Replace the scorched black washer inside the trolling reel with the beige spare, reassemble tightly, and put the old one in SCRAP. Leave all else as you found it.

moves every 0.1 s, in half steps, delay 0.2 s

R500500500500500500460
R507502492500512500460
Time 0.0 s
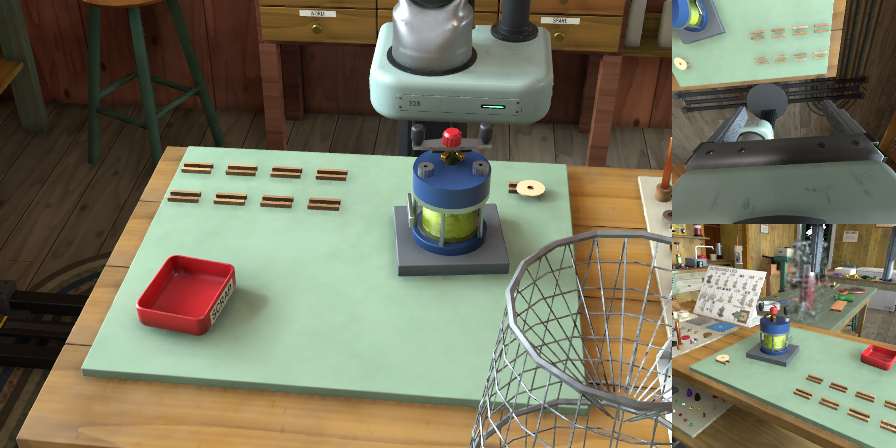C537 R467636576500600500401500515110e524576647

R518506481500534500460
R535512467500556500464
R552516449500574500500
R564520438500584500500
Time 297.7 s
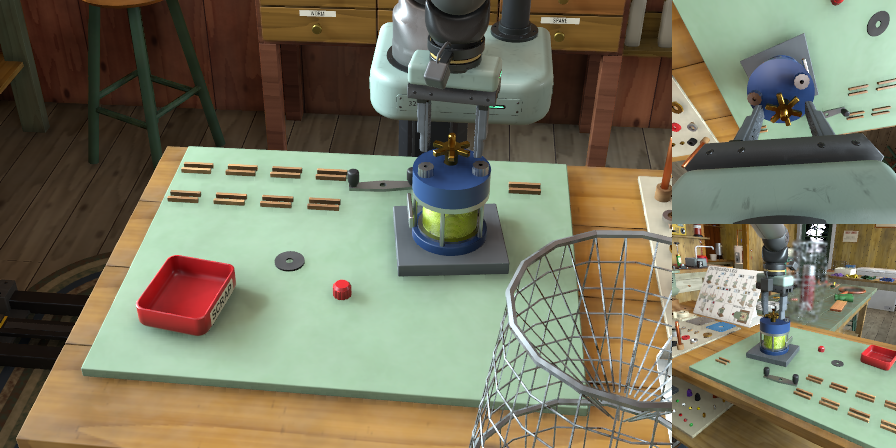C537 R525678522500600500401500517060e523589607

R500500500500386500500
R499500498500386500500
R500500500498386501500
R500500500498386501500
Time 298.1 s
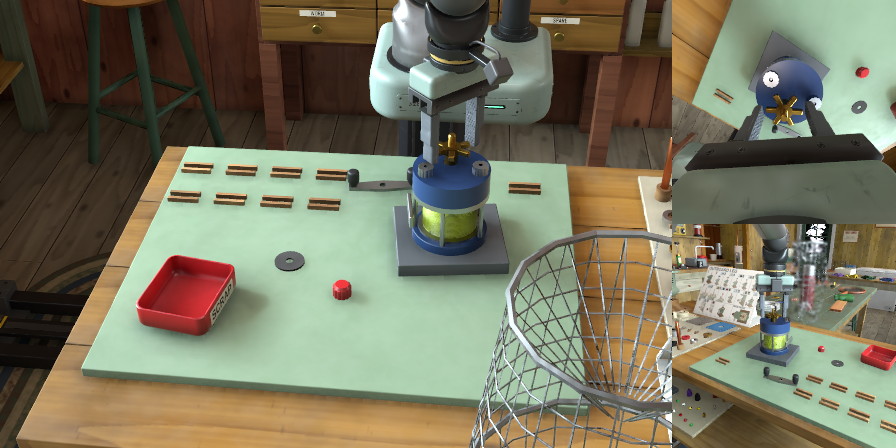C537 R525678522500600500424501435060e519590607

R500500500500386500500
R500500500500386500500
R500500500500386500500e468510497
R500500500500386500500
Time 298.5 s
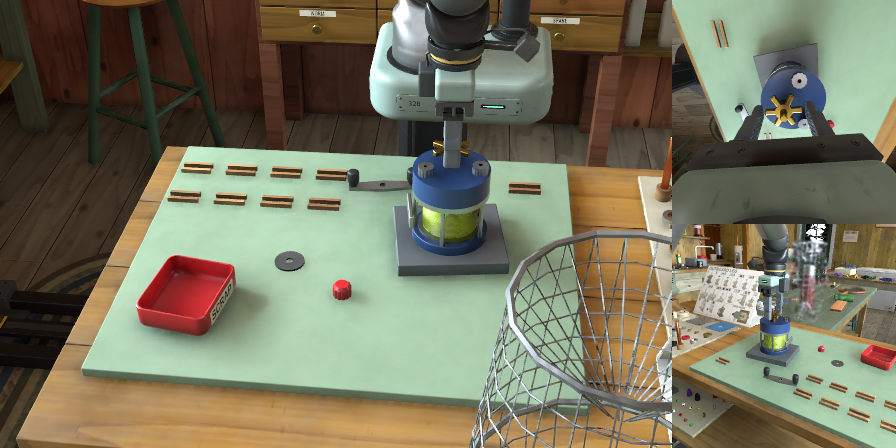C537 R525678522500600500501500400060e514591607

R497500500500386500500
R501500502500412500500
R500500500500458500500
hold
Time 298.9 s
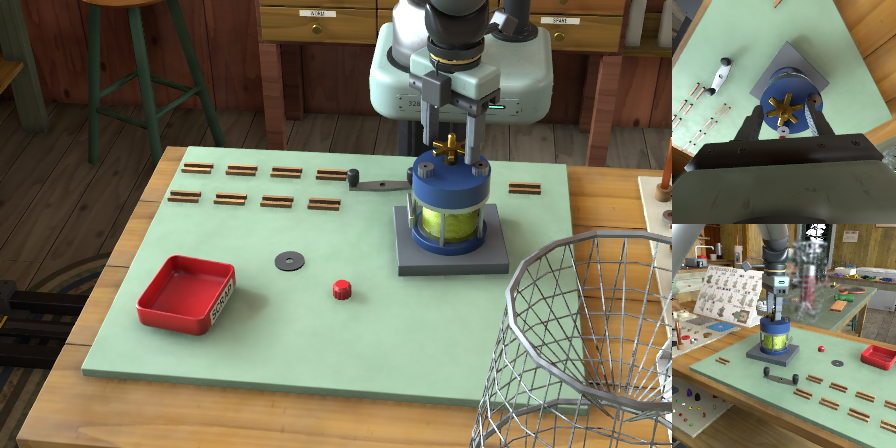C537 R525678522500600500576500434060e507593606

hold
R500500500500502500460
R500500500500500500460
R500500500500500500460
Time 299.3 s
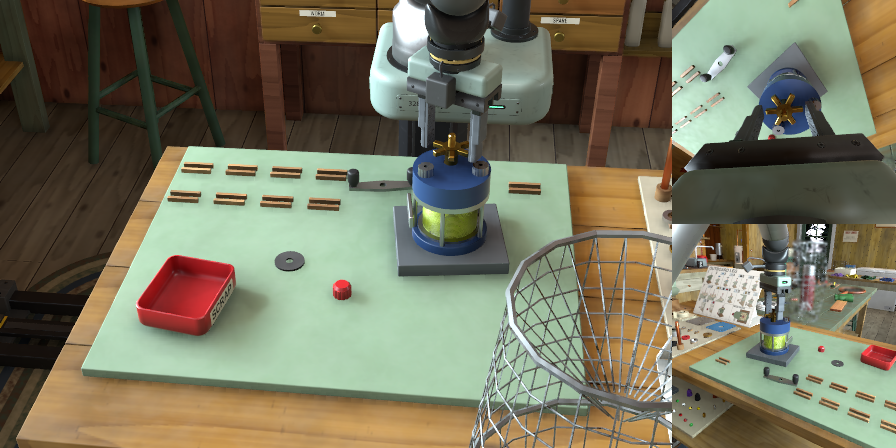C537 R525678522500600500582500443060e505594606

R500500500500500500490
R500500500500508500490
R500500500500544500490
R500500500500584500500
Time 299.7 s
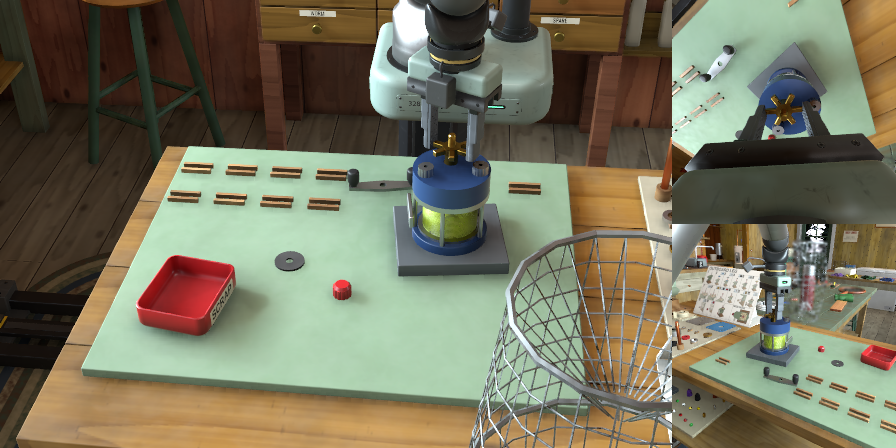C537 R525678522500600500582500442052e505594606

R500500500500602500500
R500500500500602500500
R500500500500590500500
R500500500500576500500
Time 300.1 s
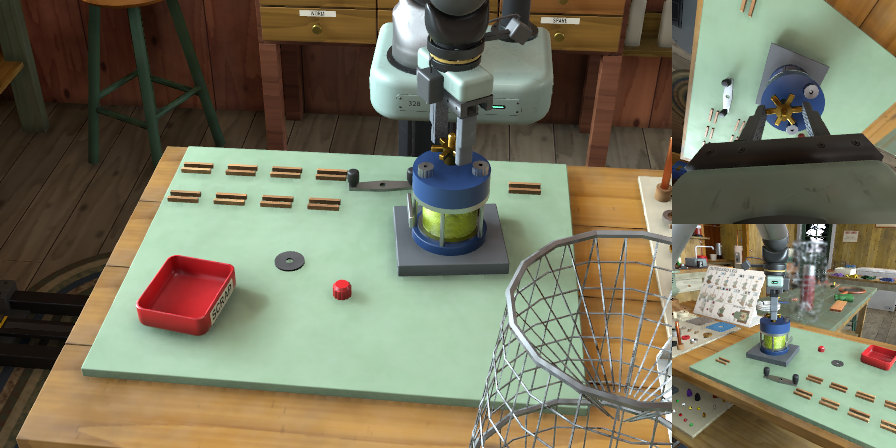C537 R525678522500600500533500405052e510592607

R500500500500558500500
R500500500500542500500
R502500499500522500500
hold
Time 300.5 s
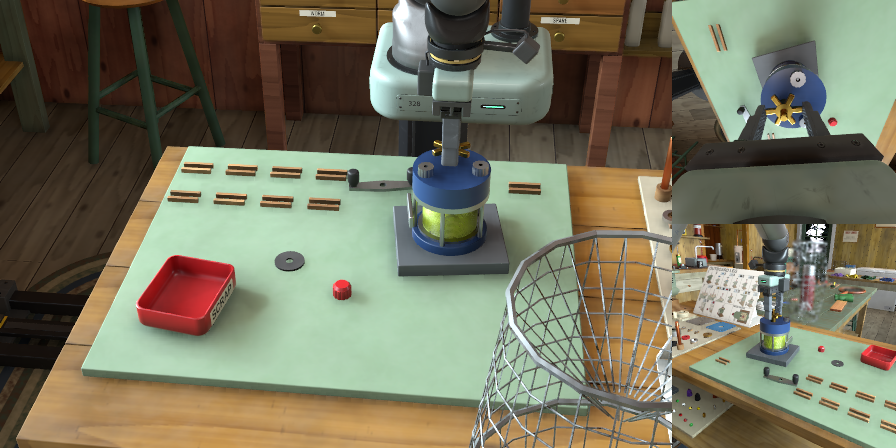C537 R525678522500600500477500403052e514591607

hold
R500500500500544500500
R500500500500590500500
R502500499500604500500
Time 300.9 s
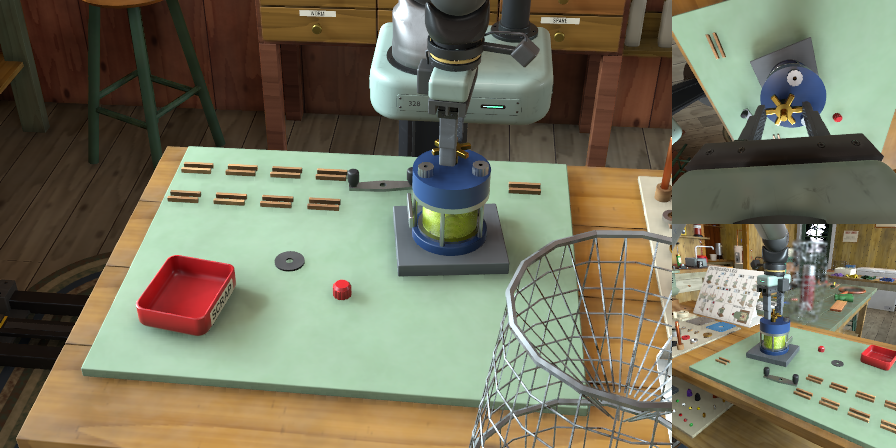C537 R525678522500600500470500405052e514591607

R502500499500604500500
R502500499500606500500
R502500499500604500500
R500500500500592500500
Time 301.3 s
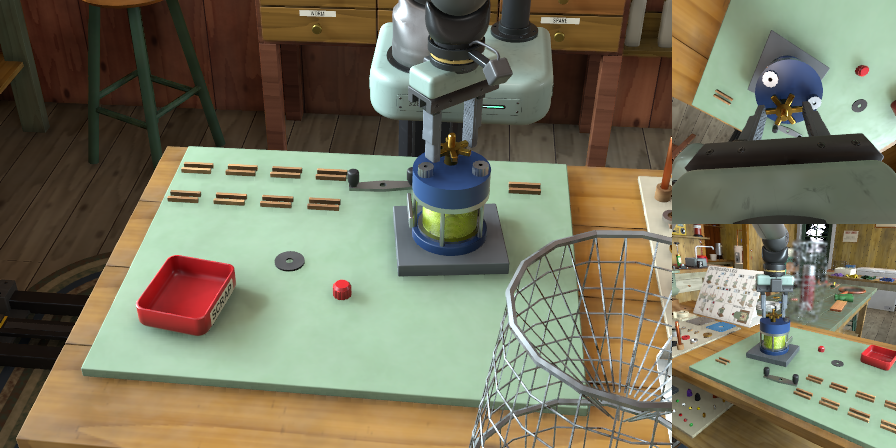C537 R525678522500600500407500463052e520590607

R499500498500578500500
R499500498500558500500
R499500498500542500500
R499500498500524500500
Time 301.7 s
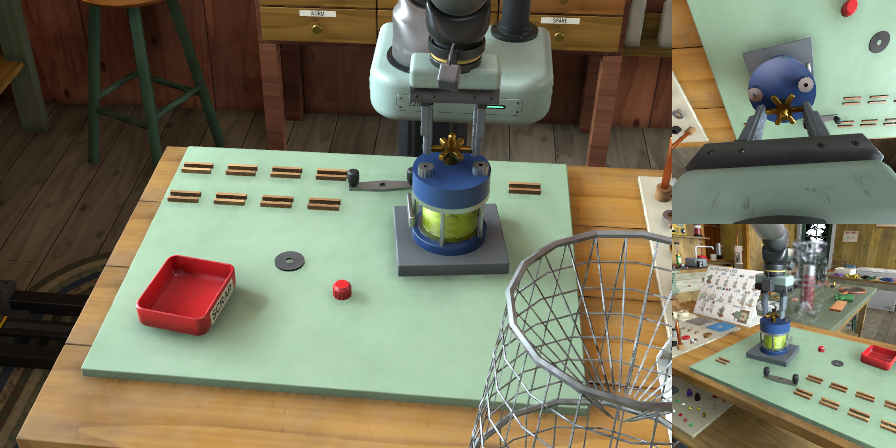C537 R525678522500600500401500517052e523590607

hold
hold
R499500498500528500500
R499500498500554500500
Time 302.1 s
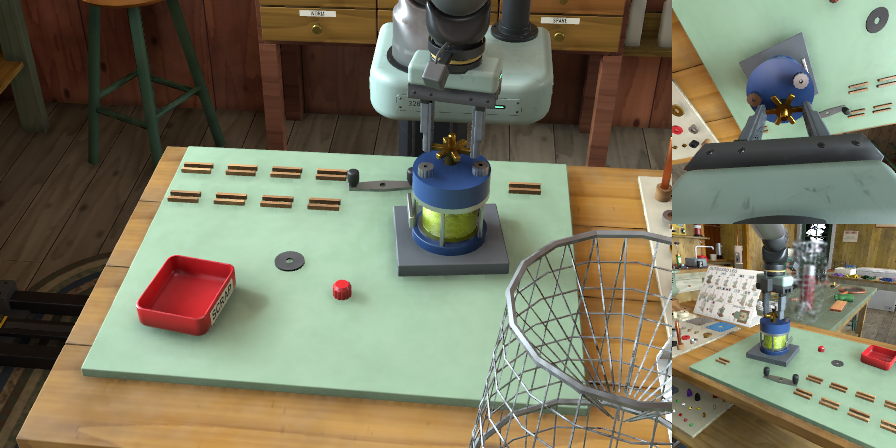C537 R525678522500600500405500530052e524589607

R499500498500564500500
R499500498500562500500
R499500498500540500500
hold
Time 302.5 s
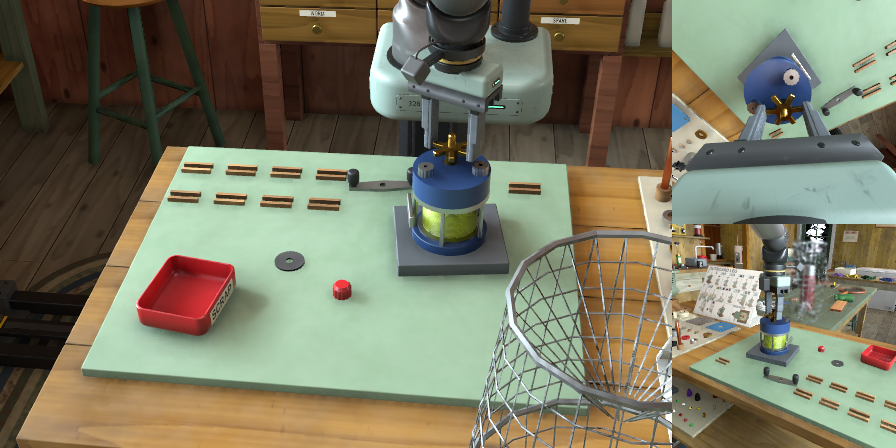C537 R525678522500600500421500562052e526589607

hold
R499500498500506500510
R499500498500506500508
R500500500500504500500
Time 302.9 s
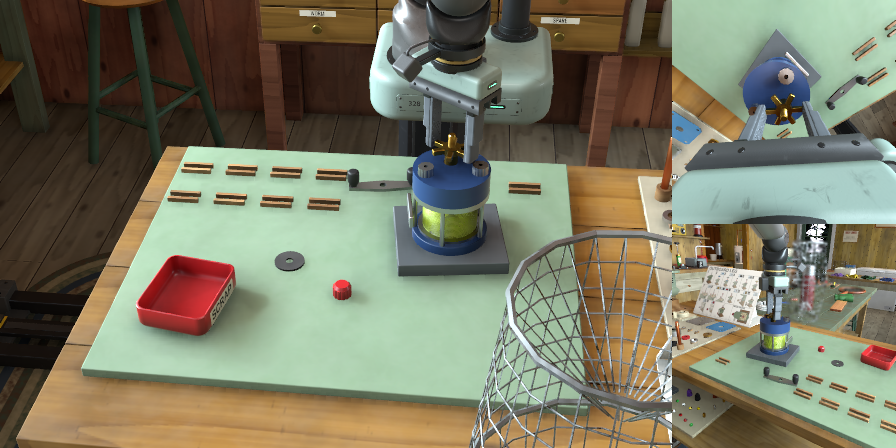C537 R525678522500600500428500569052e527589607

hold
hold
R500492500
R500480500
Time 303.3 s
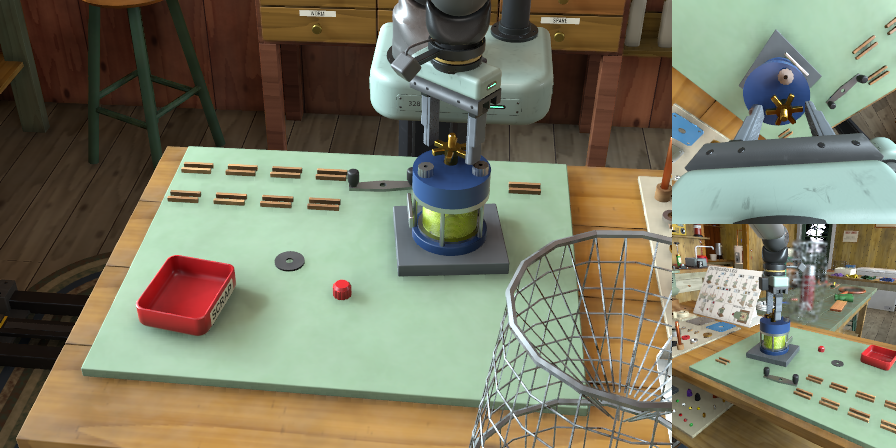C537 R525678522500600500429500571060e527589607

R500462500
R498450501500502500500
R491452514500510500500
R480468530500518500500
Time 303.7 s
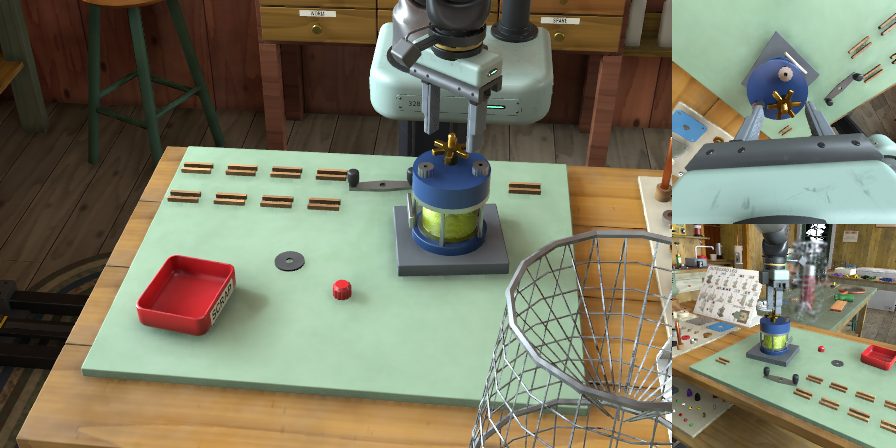C537 R525672522500600500430500571060e527589608

R467502552500528500500
R457536567500538500500
R454556572500540500500
R454568572500540500500
